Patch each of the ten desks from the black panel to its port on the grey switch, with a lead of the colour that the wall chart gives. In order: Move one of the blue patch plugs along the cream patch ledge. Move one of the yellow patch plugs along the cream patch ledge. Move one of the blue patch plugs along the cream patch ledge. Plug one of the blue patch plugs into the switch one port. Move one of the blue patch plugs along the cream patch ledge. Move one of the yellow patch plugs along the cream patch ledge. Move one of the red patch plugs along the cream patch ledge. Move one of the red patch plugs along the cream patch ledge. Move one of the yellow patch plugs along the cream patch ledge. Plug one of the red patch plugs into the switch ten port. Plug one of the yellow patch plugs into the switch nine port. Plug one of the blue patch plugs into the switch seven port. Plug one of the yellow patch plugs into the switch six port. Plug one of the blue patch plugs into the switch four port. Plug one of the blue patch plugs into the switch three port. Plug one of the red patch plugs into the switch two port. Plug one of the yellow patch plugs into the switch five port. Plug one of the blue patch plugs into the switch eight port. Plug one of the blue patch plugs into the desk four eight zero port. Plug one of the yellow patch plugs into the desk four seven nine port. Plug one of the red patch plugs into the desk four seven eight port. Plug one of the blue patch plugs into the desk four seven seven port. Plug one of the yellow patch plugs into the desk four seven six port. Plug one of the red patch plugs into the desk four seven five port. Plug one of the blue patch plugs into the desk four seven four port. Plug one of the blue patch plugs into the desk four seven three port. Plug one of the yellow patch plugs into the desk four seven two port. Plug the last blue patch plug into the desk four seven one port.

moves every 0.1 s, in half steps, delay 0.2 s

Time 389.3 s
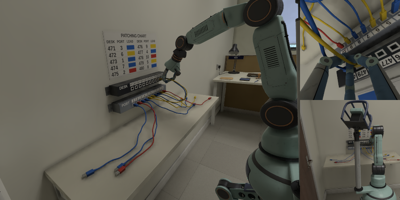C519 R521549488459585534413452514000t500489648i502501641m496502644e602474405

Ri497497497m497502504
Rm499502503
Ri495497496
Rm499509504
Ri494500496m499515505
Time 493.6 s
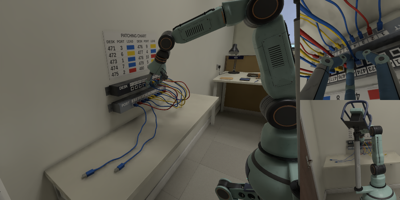C519 R499547456465587536408462504010t500492647i520512645m494504647e599474401

R495514494501508508500
R496512491502508505500
R497508493
R498504496501502502500
hold
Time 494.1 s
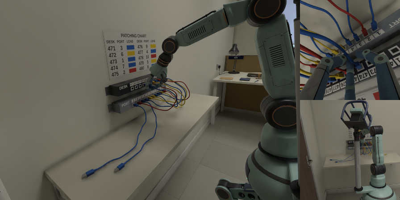C519 R498551455458585532413452512010t500492647i520511646m493504647e601473401

R500500500
hold
Ri492495500
Ri487493496
Ri486492495
Ri486492494
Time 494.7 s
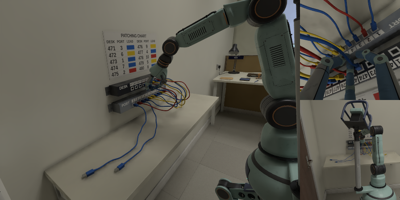C519 R498551454458584533413452513009t500492647i519510647m493504647e601473401

Ri489494495
hold
hold
hold
hold
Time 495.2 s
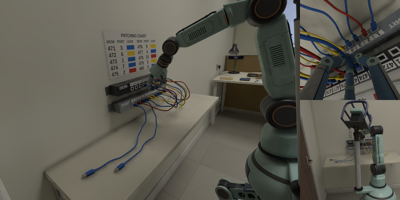C519 R498551454458584533413452513000t500491647i504502642m492504647e601473401

hold
R497494499
R495490498499502498500
R495490498
R496492500m502501499
R496492502m504503499
R495494502m505504498
Rm506506499
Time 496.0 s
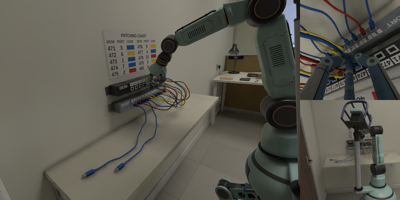C519 R497549454459585533413453514000t500490647i504502642m492502647e601473401

Rm507508499
Rm507510499
Rm507511499
Rm508513500
R495500498m507513500
R492500497m507514500
Rm506513500
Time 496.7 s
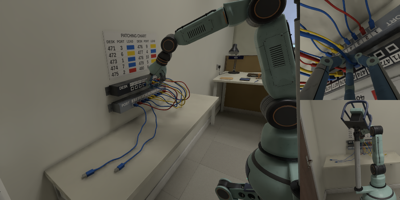C519 R497549454459585533413453514000t500490647i505501642m493503647e600473401

Rm504514500
R490500502
R488498503m503514499
R486498504m503515499
R486500504m502516500
R489500505m501517502
